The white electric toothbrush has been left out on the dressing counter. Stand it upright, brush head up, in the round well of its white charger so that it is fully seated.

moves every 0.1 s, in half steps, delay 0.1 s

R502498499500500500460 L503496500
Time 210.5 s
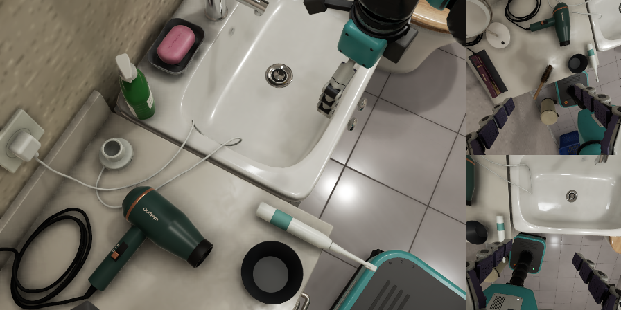C570 R543654333500600500562500579116e625547283 L486627232500600500562500579116e585540199

R500504480501498502460
R496514454504494505460
R492526421503492508460
R489538399504490509462
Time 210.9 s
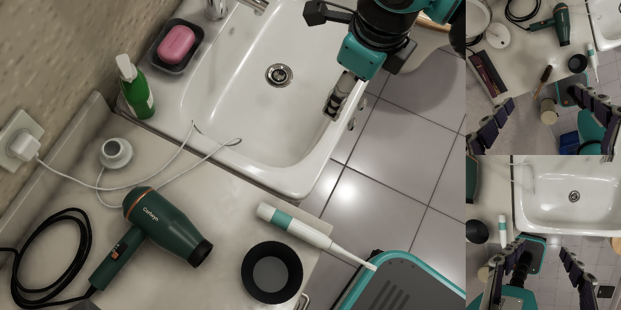C570 R542657326498600502559500580060e625546281 L486627232500600500562500579116e585540199

R487548391504490509500
R486556389504490509500
R488562392503492508500
R488568395503492508500
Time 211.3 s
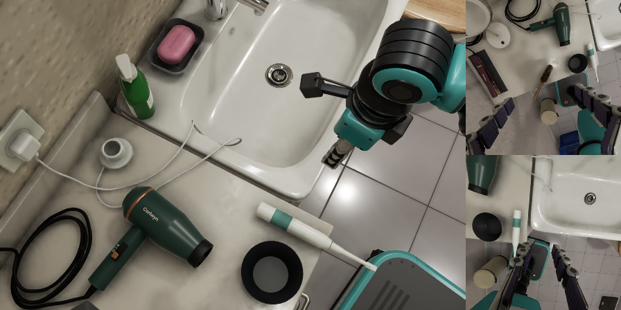C570 R539667306492600505554500584038e623546275 L486627232500600500562500579116e585540199

R489574399505490506500
R489578404506490508500
R491576420503490508500
R494566440503492508500
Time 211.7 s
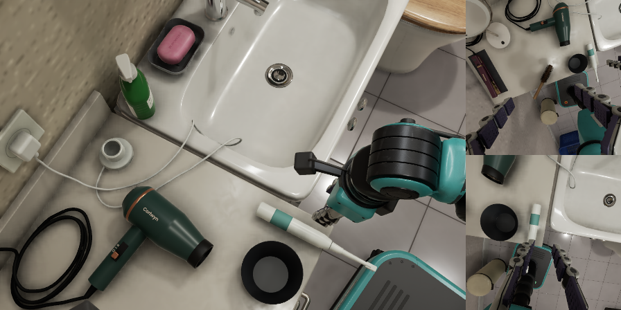C570 R537682288487599508549499587038e614550271 L486627232500600500562500579116e585540199

R497548462
R500528480
R501512492498498501500
hold
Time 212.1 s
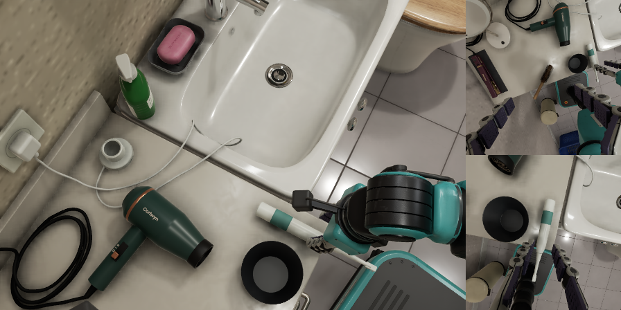C570 R536689283485598508547500588038e609553270 L486627232500600500562500579116e585540199

hold
R503498500500500500500
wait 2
R503516500
R504546499
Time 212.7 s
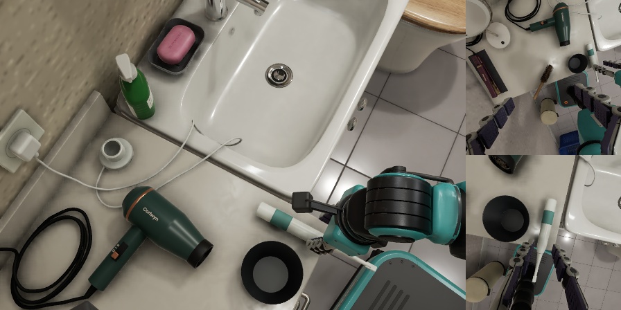C570 R536690283485598508547500588038e608554270 L486627232500600500562500579116e585540199

R504564499
R503562500
R503542500
R503524500 L504496499
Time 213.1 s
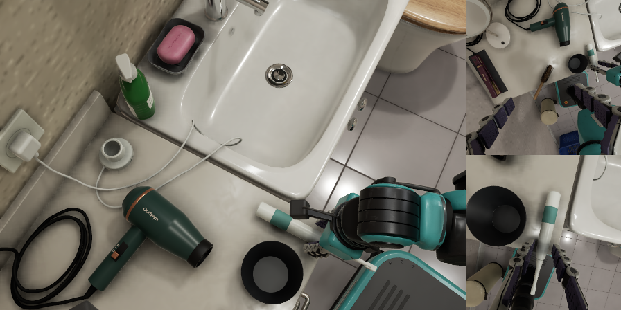C570 R536701283485598508547500588038e599561271 L486627232500600500562500579116e585540199

hold
hold
R503498500
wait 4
R503496500
R504494499
hold
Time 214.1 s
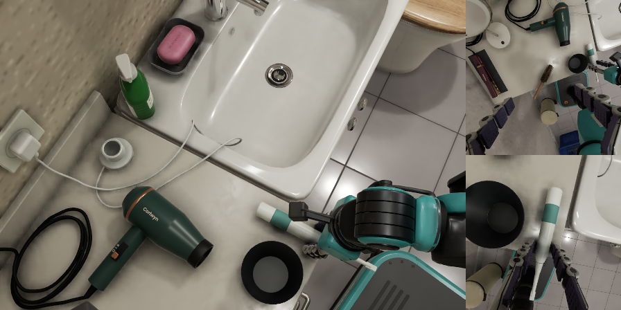C570 R536702283485599508547500588038e598562271 L486627232500600500562500579116e585540199

hold
R503496500
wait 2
R503496500500500500462
hold
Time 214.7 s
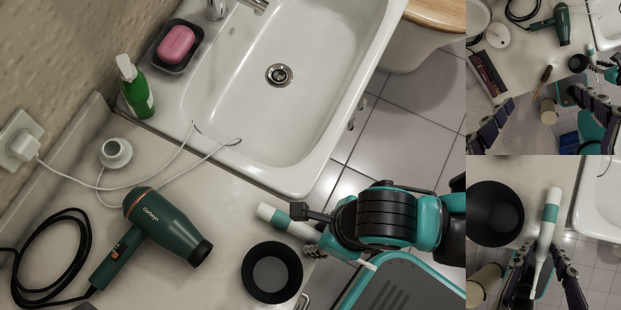C570 R536702283485599508547500588038e598561271 L486627232500600500562500579116e585540199

hold
hold
hold
hold
R503486500501498502500
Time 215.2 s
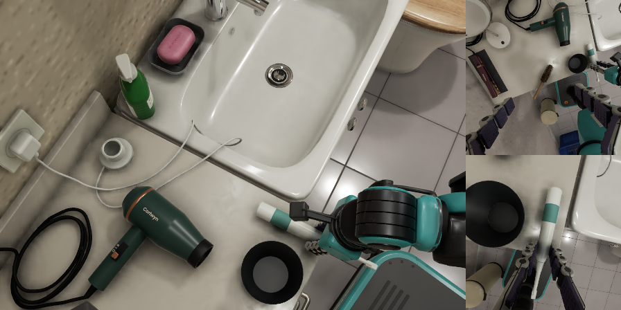C570 R536702283485599508547500588024e598561271 L486627232500600500562500579116e585540199

R501474502504494502500
R498456501508484504500
R495446504512474506500
R489438505516466508500
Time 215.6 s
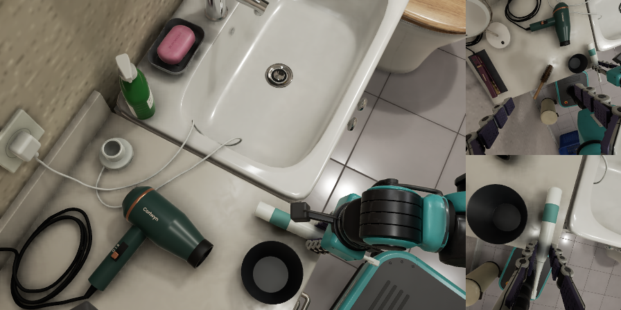C570 R536696283483598511539497592024e603557270 L486627232500600500562500579116e585540199

R484438509519462509500
R478438511521460509500
R475442513521460509500
R472444513523460508500
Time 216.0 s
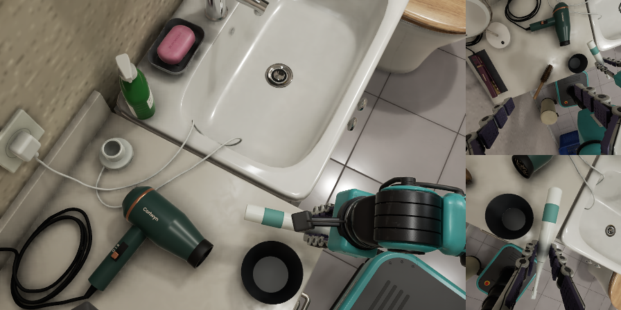C570 R532685285475595517516487598024e611551268 L486627232500600500562500579116e585540199

R469446515523460508500
R465450516525460507500
R463452517526460506500
R459456518526462506500
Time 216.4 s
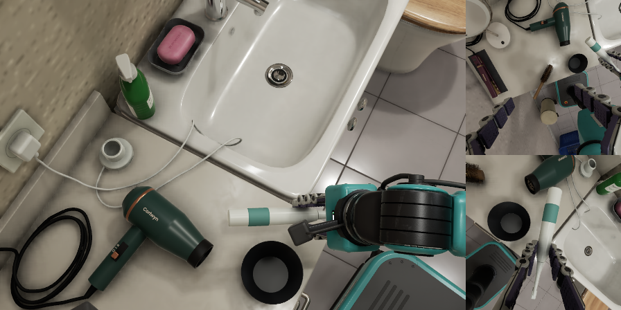C570 R525676288466591524492472596024e615549267 L486627232500600500562500579116e585540199

R457456519527462503500
R455458520527464503500
R455462520528464502500
R454464521530464503500
